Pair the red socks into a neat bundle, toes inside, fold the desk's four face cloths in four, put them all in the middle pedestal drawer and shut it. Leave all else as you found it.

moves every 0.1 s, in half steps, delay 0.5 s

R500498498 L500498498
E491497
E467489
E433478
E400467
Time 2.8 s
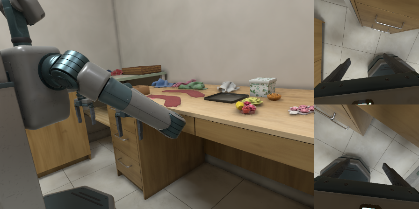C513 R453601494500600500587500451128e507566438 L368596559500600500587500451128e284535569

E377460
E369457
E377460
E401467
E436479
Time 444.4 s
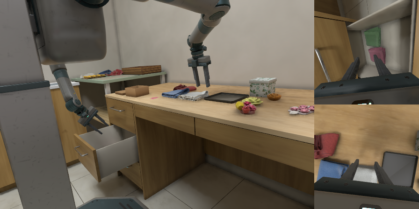C513 R564545530517598513563500422060e554453439 L400606551549578539439563452055e340476548

R497526495 L539464444511500488500
R494516492 L542464444511500488500
R491508489 L546464442509500487500
R486502485499500501500 L546462442509500487500
R482498481 L547464440509500487503e525544493
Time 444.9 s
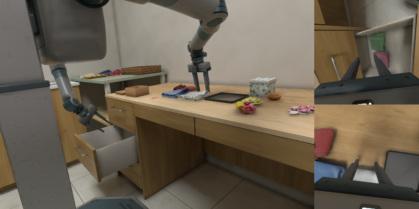C513 R563554529516598512563500422060e552459440 L407598541554572544444570455055e341479547

R473498476497500503500 L547464440511500488500e529550491
R467498471496500504500 L549466439511500488500e531554490
R457500464496500507500e512490489 L549464439511500488500e529556485
R449498458496500507500 L549464439512500487504e530558481
R443498453495500509500 L551464439512500487500e533560478
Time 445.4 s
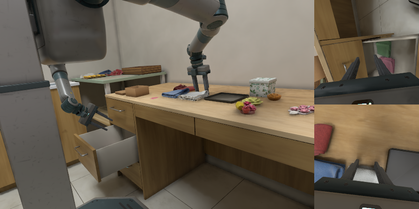C513 R561556528515598512563500422060e553460439 L416591529560563548451577460058e343487545

R442498448493500507500 L551466439512500487503e532562475
R440500450492500509500 L551466439509500487500e534562474
R442500451492500509500 L551466439509500487500e536562471
R443498453493500507500 L551464439512500487500e539564468
R445498451493500507500 L551464439512500487500e540564463
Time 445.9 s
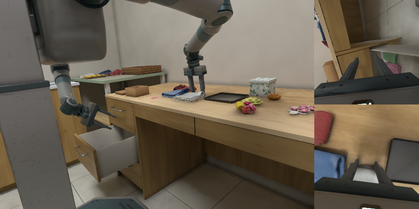C513 R552556520512599510563500422060e557458435 L427584517566554553458584466062e350499542

R445498451493500507500 L551466439512500487500e542562462
R446500452495500509500 L553466440512500487500e539560459
R446500455495500509500 L554466441511500488500e525558450
R449500458493500507500 L554466441511500488500e519556445
R452498460495500506500 L553466443509500487500e516554442
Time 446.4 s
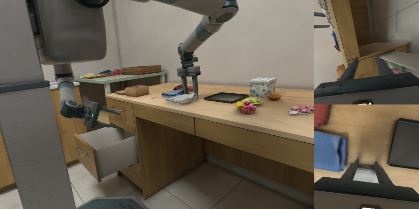C513 R540556511506600505563500422060e559456432 L437577504570543556466590473065e357512535

R458498463 L552468444510500485500e512552438
R463498467 L552470447511500488500e515548441
R469498472499500501500 L551470449511500488500e513544440
R475498477 L551472452511502488500e512542441
R481498483 L550474453511502488500
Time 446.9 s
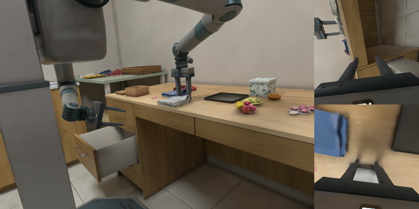C513 R529556502501600501563500422060e561456430 L449570492574533559475595480065e363525524

R490488491 L548476457511502488500
R501474501 L547476459509500487500
R513456512 L546478460509500487500
R521442521 L544480462509500487500
R526438528 L545482465511500488500e546522469
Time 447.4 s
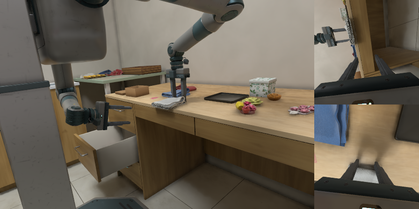C513 R523556497500600500563500422060e562456429 L460564482576521561483598487065e366535512

R529442534500500500496 L542482468511500488500e545520473
R531452546503500497500 L541484472509500490500
R533462559504500496497 L540486476509500490500e526516470
R533470577508500491500 L540486479509500490500
R533472596511500488497 L537488482508502491500
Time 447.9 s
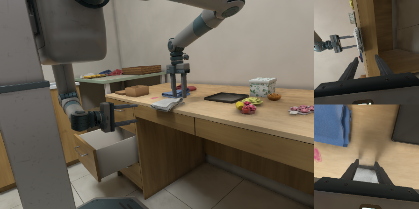C513 R525548499500600500563500422060e562452428 L469560473578510562492600494065e374541503

R534478607513500485500 L536490484508502491500
R531484610513500485496e447498563 L533490489507502493503
R531490607512500487500 L531492492505500491500
R529494603512500487497 L527494497505500494504
R530498599509500487500 L524496500505500494500
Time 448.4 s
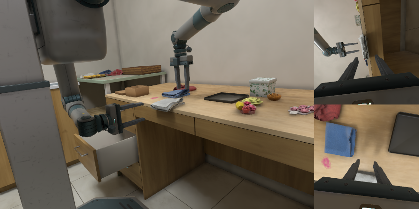C513 R532540513504600503563500422050e558448435 L478557469578499563500600501065e381545497

R529500597509500487497 L523496501504500496503
R526502598509500490500 L523496504504500496500
R524502593509500490500 L519496506
R517500566 L513498503
hold
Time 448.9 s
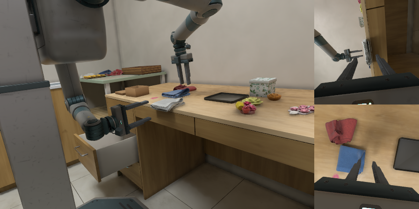C513 R539538536513599510563500422043e546449448 L484556467578492562506600505072e386546494

hold
hold
hold
hold
L507500507504500496497
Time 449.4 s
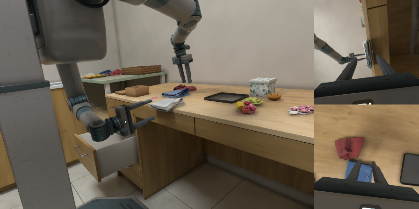C513 R544539552518597514563500422040e532454459 L488556469578490562508599507075e389546494

L515502513506500490500
L521504519509500487497
L522504520509500490500
R500498497 L525502523508500491497e528498511
L528500522507500493500e529496512
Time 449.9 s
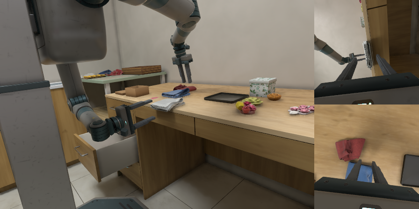C513 R544539552519597515563500422040e532454459 L488556469578489562508599507072e389546495

L530498524505500494497e529496512
L528496522504500496500e525496511
L524496518504500496497
L518496513
L510490506501500499497
